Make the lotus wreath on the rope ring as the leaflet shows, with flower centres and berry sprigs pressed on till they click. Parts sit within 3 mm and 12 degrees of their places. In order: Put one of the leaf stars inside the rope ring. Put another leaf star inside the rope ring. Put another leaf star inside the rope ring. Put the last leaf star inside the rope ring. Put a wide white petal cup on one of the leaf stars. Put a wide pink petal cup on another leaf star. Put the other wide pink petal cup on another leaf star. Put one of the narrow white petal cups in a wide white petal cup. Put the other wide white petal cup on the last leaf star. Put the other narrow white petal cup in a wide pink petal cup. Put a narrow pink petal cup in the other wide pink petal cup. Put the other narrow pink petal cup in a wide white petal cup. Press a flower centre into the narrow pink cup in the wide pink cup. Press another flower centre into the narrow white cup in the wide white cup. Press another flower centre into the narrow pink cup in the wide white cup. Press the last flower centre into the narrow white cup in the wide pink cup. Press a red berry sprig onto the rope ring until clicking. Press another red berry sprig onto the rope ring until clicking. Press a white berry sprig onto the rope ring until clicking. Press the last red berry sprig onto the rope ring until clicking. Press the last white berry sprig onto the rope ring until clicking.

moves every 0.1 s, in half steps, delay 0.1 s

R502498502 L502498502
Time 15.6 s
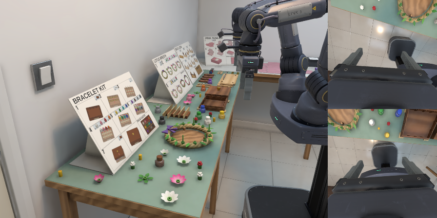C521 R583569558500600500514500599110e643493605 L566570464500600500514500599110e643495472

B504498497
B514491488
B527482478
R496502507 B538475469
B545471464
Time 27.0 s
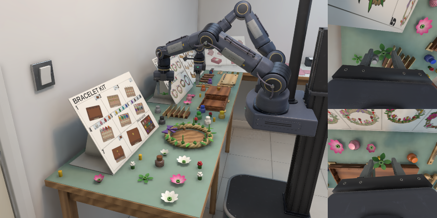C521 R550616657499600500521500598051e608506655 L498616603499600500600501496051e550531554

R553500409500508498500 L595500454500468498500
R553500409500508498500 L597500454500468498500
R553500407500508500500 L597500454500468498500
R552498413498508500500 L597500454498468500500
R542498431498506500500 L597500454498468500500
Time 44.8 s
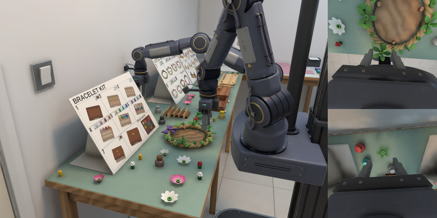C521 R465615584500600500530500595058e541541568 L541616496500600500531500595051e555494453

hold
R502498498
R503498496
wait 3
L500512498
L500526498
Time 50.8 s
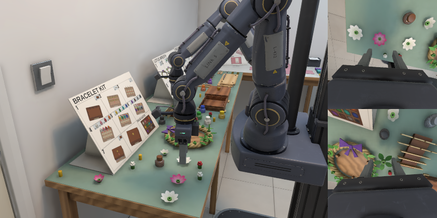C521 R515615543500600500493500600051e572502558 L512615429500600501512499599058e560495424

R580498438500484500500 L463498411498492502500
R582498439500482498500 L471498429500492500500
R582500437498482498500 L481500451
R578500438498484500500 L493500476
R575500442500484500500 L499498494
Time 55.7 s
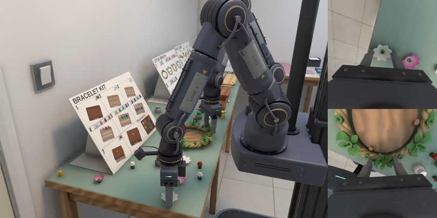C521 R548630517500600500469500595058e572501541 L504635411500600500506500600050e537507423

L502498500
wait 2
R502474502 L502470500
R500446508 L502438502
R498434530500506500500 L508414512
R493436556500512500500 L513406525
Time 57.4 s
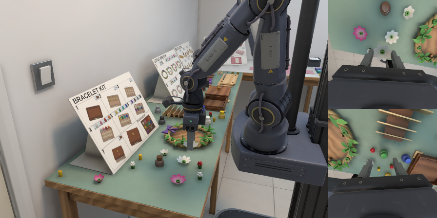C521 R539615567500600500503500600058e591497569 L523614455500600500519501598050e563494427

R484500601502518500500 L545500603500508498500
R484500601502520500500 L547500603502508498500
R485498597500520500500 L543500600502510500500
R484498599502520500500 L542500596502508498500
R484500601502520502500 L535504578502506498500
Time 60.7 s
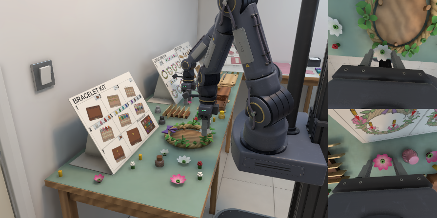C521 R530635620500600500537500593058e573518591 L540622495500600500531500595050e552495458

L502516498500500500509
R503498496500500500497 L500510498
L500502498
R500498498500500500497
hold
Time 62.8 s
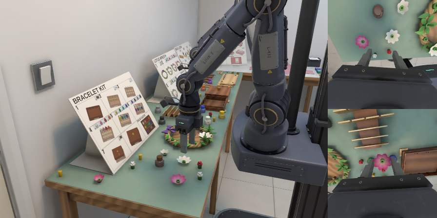C521 R538614575500600500535500594048e591497569 L517615445501600500547499588059e561495425

R522500392 L466542426500508502500
R522500392498498500500 L480552455
R519498394 L493546484
R521498394 L500526498
R522498390498498500500
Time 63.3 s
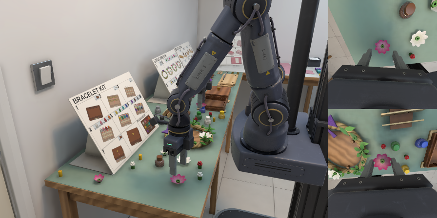C521 R543614545500600500533500594048e590494558 L510626432500600500551500586059e548499426

R521500394
R520500400
R516502420
R511506443
R506504471
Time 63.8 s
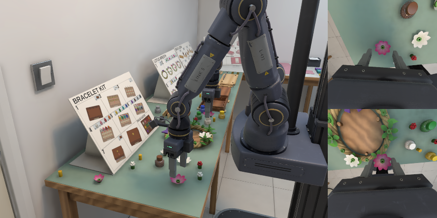C521 R547614521500600500532500595048e587494548 L510626432499600500550500586059e548499426

R504500493500498500500
hold
hold
R502500502
hold
R501500504
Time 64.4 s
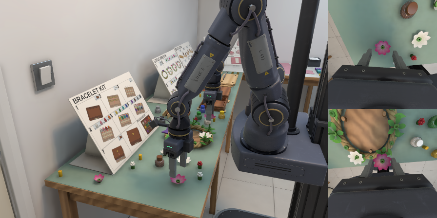C521 R548615517500600500532500595048e586494546 L510626432499600500550500586059e548499426

R501500504 L502498502
hold
hold
hold
R504514501 L504520501
R504526501 L504540503
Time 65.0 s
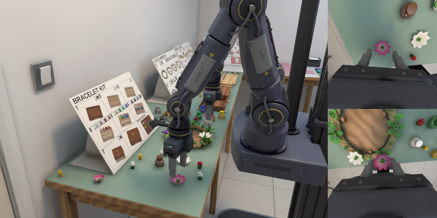C521 R547615517500600500532500595048e585494545 L510627432499600500550500586059e547500427

R502526500 L502544502
R502518498 L502532500500502500500
R504514499 L504516501
R502510500 L504504501500500500500
hold
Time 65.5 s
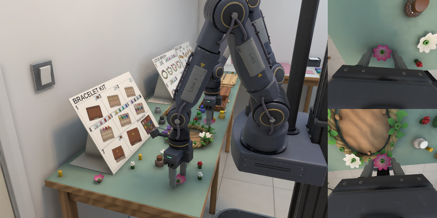C521 R548621517500600500532500595048e581496542 L511635433500600500551500586059e539504428

hold
R502500500
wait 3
R502498500
hold
hold
R504508501 L502498500500500500497
R504516501
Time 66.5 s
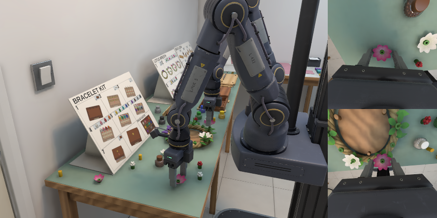C521 R548622517500600500532500595048e580496542 L511635433500600500551500586059e539504428

R502520500
R502516500500500500510
R502510500
L502498500500500500497
hold
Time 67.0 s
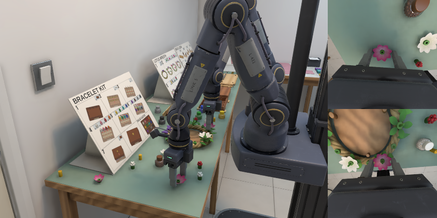C521 R548626517500600500532500595048e577498540 L511635433500600500551500586056e539504428

L502498500500500500497
hold
hold
L502500502
L502500502500500502497
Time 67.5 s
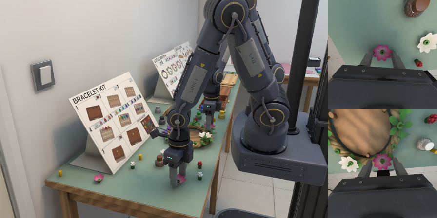C521 R548626517500600500532500595058e577498540 L511635432500600500551500586051e539504428

L502498500500500502496
L502498500500500500508
hold
hold
R497472504 L502476500500500500508
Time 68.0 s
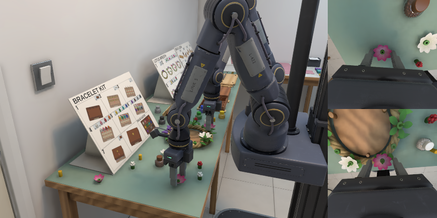C521 R548626517500600500532500595058e577498540 L511635433500600500551500586049e539504428

R490448508500500502497 L502448502
R465446524499496504500 L505424507
R437460540501490504500 L505416515498500500508
R419478549501488504500 L505428544498496500500
R410492553501488506500 L508448573500492500500
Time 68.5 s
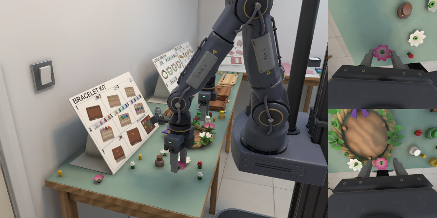C521 R540616522498600500528500596058e582496548 L511621434500600500551500586049e554497426

R407498555501486506497 L511472590500490500500
R409500555501486506500 L511490596500490500500
R410500553501488506497 L513498598502490498500
R410498553503488507500 L513500600502488498500
R412498552502488509497 L513500598502488500500
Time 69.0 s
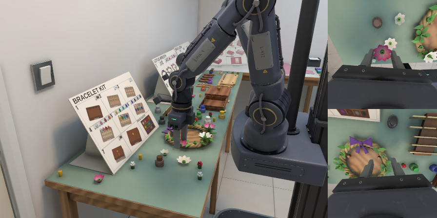C521 R514615537494600500516501599049e572502555 L513614457500600499543501590049e556495431

R412498554500488508500 L513500600502490500500e478500561
R414500552501488506497 L512500594502490500500e481502564
R414504550501488506500 L511500590500490500500e482504558
R422522545501488506497 L510502571500492500500
R438542536501492504500 L507504544
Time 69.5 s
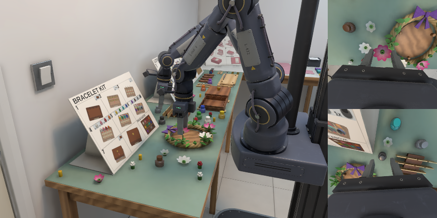C521 R490615552488599500504501600043e560512562 L516614484500600499534501594049e550495446

R464550519501496504500 L504504523502498500500
R489544504
R500524500 L502498498
hold
hold
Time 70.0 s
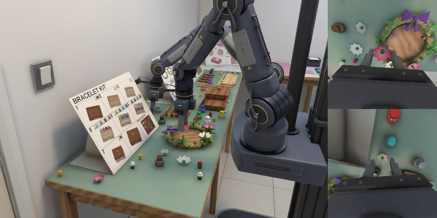C521 R481626557486599500500500600040e552521564 L517615490500600500532500595049e549496451

R502498498
hold
hold
R502498498
L500500498
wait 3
R502518498500496500500 L504512499
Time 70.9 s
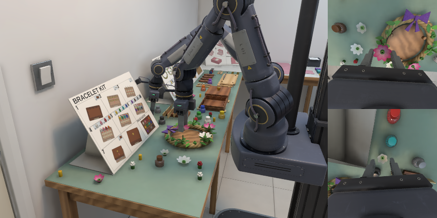C521 R481626557486599500500500600040e552521564 L517615490500600500532500595049e549496451

R502538498500492500500 L504524499
R502542498 L502524498
R500530498 L502516500
R502514498 L502512500
R502502500 L502512498
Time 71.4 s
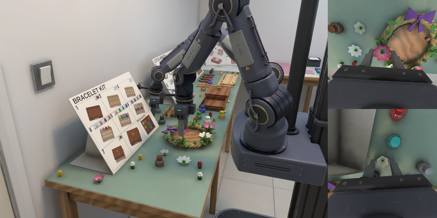C521 R481634556486599499497500600040e549525564 L517620490500600500532500595049e546498454

R502498500
hold
hold
R502498498500500500497 L502508500
R502498498500500500496 L502518500
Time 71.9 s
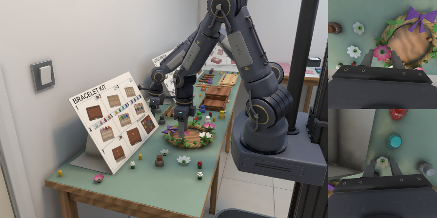C521 R481635557486599499497500600040e549525564 L517622490500600500532500595049e545498455

L502520498
L502516498500500500510
R500498500500500500497 L502508498
L500502500
R502500500500500500497
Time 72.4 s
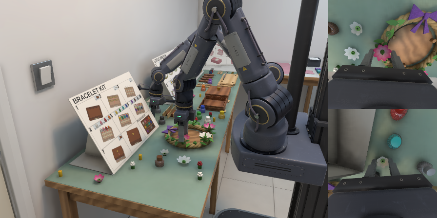C521 R481635557486599499497500600033e549525564 L517626490500600500532500595051e542500458

hold
R502500500500500500497
hold
hold
L503476496
L502452488500502500500
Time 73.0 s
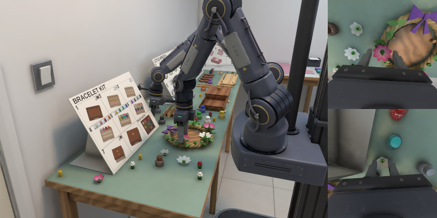C521 R481635557486599499497500600030e549525564 L517625490500600500532500595059e542500458

L502448460500510500500
L502456431500516500500
L501474413500520500500
L502496407500522500500
L500524416500520500500
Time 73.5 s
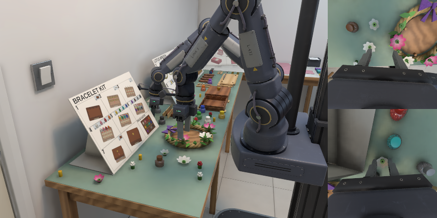C521 R481635557486599499497500600030e548526564 L517615471500600501545499589059e553495438

L501546433498516500500
L501550464
L502542488500502502500
L502522500
hold
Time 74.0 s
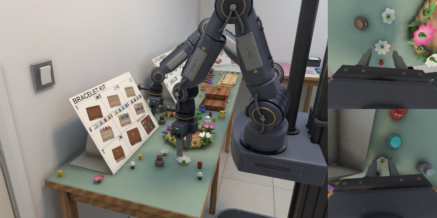C521 R481635557486599499497500600030e549526564 L517626462500600500552500585059e546498438

L502498500
hold
L502502500
L502520500
L502540498
L502542498
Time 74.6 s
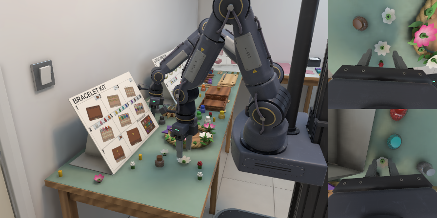C521 R481635557486599499497500600030e548526564 L517629462500600500552500585059e541500442

L502534498
L502518500500502500500
hold
hold
L502498500500500500497
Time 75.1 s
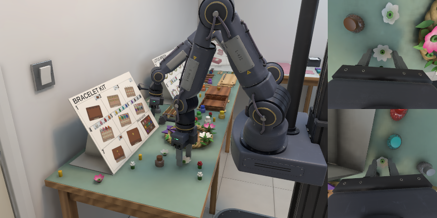C521 R481635557486599499497500600030e549526564 L517635462500600500553500585059e537503445

L502498500500500500496
hold
L502498500500500500497
hold
L502500500500500500497
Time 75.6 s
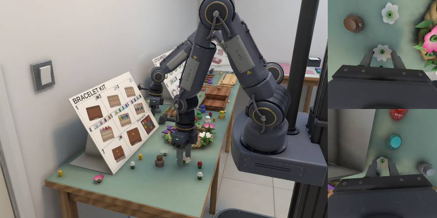C521 R481635557486599499497500600030e549526564 L517635462500600500553500585051e537503445

hold
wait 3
R502476498 L500474500
R502450500 L502444500
R506424501 L505418507
R513416507 L506412520500498500500
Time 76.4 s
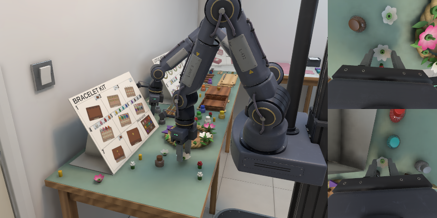C521 R481629557486599499497500600030e551523564 L517629462500600500553500585050e542499441

R530426524 L510430551500496500500
R549446542 L516456581500492500500
R562474555 L522480596498490500500
R564492556 L522494602500490500500
R556498546 L522500604500492500500
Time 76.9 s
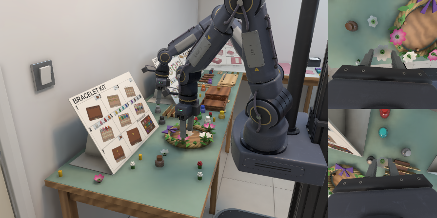C521 R491613564486599499497500600030e564511569 L520614478500600500548500588050e553495440

R537498528 L521500600500492500500
R520498512 L521500600502490500500
R507500504 L522500602502490500500
L522500602502492500500
L521498600502492500500
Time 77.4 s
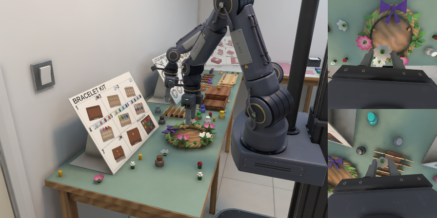C521 R499613572486599499497500600030e571508573 L527614509500600499539501592050e550498464

L521498598502490500500
L520500594502492500500
L516504573500494498500
L511506549
L505504524502498500500
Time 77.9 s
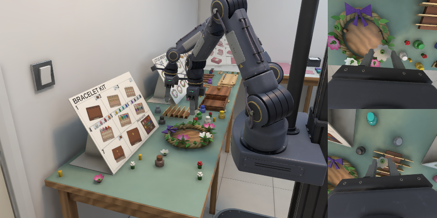C521 R499613572486599499497500600030e570508573 L531614532500600499533501594050e551502478

hold
hold
hold
hold
hold
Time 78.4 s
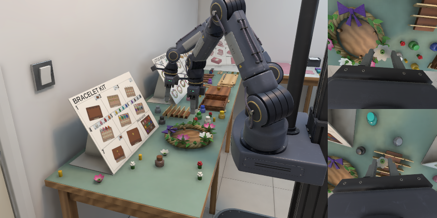C521 R499613572486599499497500600030e570508573 L532615535500600500532500595050e551503481

L500512498
L500524498
L501524496
L500516498
L502512498
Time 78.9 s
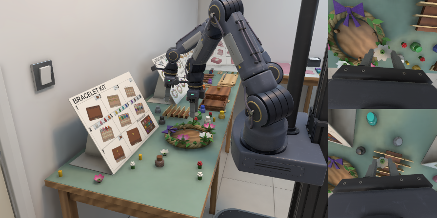C521 R499613572486599499497500600030e570508573 L532619535500600500532500595050e550504483

L502510498
L500506498
L500502498
hold
hold
L502508498
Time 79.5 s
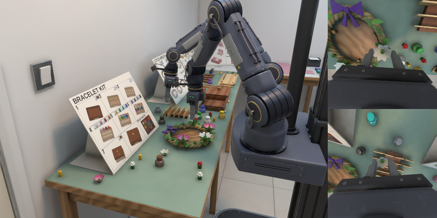C521 R499613572486599499497500600030e570508573 L532622535500600500532500595050e549505484

L502516498
L500518498
L500516498500500500509
L500510498
hold
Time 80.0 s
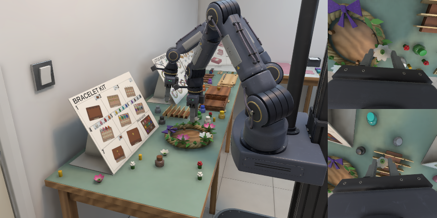C521 R499613572486599499497500600030e570508573 L532626535500600500532500595050e548507487

L502498498
hold
hold
hold
hold
L499474494
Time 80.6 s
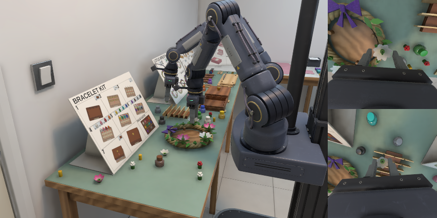C521 R499613572486599499497500600030e570508573 L532626535500600500532500595059e548507487

L493448484500500500497
L478446455500498500500
L464460427500496500500
L455478411500494500500
R500498498 L451492407500494500500
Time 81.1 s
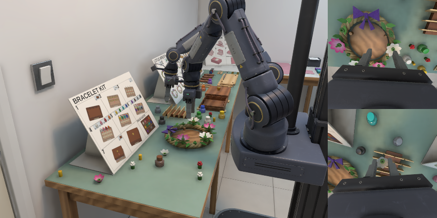C521 R499613572486599499497500600030e570508573 L526615524500600500530500595057e549501475

L448498404500494500497
L449500406498496500500
L452500405498494502497
L452498403500494502500
L450498404500494500497
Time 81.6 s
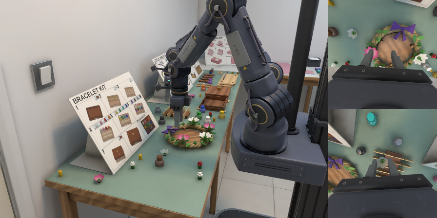C521 R499613572486599499497500600030e570508573 L510615495500600500524500597050e545498455

L451502407
L455522418498496502497
L465542432500496502500
L480550459500498500497
L495544485
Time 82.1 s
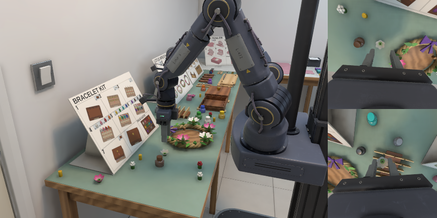C521 R499613572486599499497500600030e570508573 L499623476500600500521500598041e538502448

L500524498
L502506500
hold
hold
L502518500500496500500
L500538500
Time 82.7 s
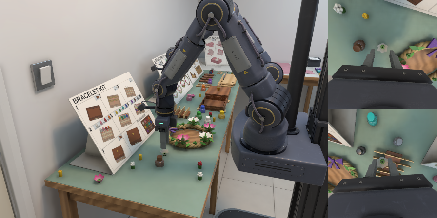C521 R499613572486599499497500600030e570508573 L499626475500600500521500598041e535504450

L500540500500498500500
L502530500
L502516500
L502504498
hold
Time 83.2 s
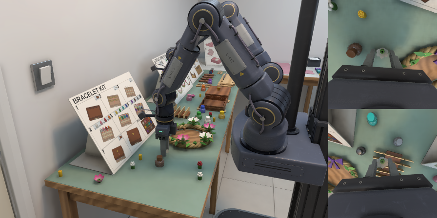C521 R499613572486599499497500600030e570508573 L499635475500600500519500598041e530508453

L502498500500500502497
L502498500500500502496
hold
hold
L500500498500500500497
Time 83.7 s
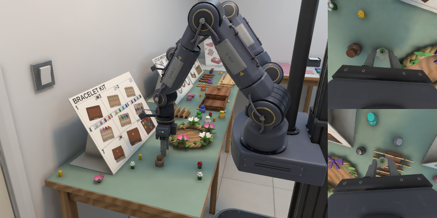C521 R499613572486599499497500600030e570508573 L499635475499600500519500598037e531507454

hold
L502498500500500500497
L502498500
L502498500500500500497
hold
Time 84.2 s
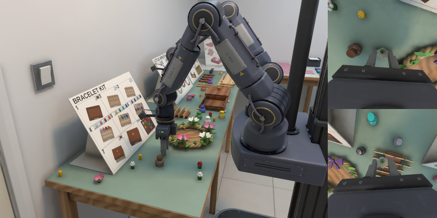C521 R499613572486599499497500600030e570508573 L499635475500600500519500598031e530507453

hold
hold
L502472498
L502442500
L509418506
L520410514500498500500
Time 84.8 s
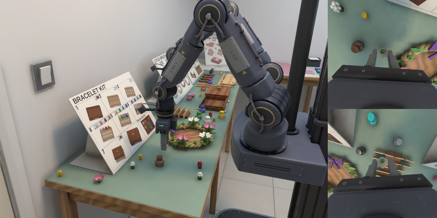C521 R499613572486599499497500600030e570508573 L499626476500600500519500598030e535504451

L542432535500496500500
L564456556500496500500
L577482564500494498500
L582494569500494498500
L582500569500494500500
